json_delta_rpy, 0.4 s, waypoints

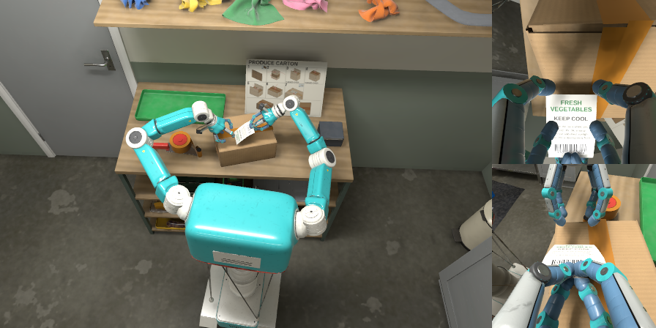R 492 32 235, -29 77 -57, 80 -12 -58, 0, tips 0 -6 122, 7 0 122, 0 6 123, -5 0 123. L 453 146 204, 18 -47 -86, 44 82 -36, 56, tips 0 35 123, 35 0 123, 0 -35 123, -35 0 123. Base. Camera -609 -116 1642, 53 9 -84, 16 -99 0

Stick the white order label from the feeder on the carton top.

{"right": {"position": {"x": 4.3, "y": -6.3, "z": -39.0}, "rotation": {"roll": -2.5, "pitch": -1.1, "yaw": 0.0}, "thumb": {"thumb_x": 1.0, "thumb_y": 13.0, "thumb_z": -8.0}, "index": {"index_x": -15.0, "index_y": 2.0, "index_z": -9.0}, "middle": {"middle_x": 0.0, "middle_y": -22.2, "middle_z": -16.1}, "ring": {"ring_x": 28.0, "ring_y": 1.0, "ring_z": -22.5}}, "left": {"position": {"x": 11.2, "y": -26.7, "z": -5.9}, "rotation": {"roll": 0.0, "pitch": 0.1, "yaw": 0.5}, "grip": 0.45, "thumb": {"thumb_x": 0.0, "thumb_y": 0.2, "thumb_z": 0.0}, "index": {"index_x": -0.3, "index_y": 0.0, "index_z": -0.2}, "middle": {"middle_x": 0.0, "middle_y": -0.3, "middle_z": -0.2}, "ring": {"ring_x": -0.5, "ring_y": 0.0, "ring_z": -0.2}}}
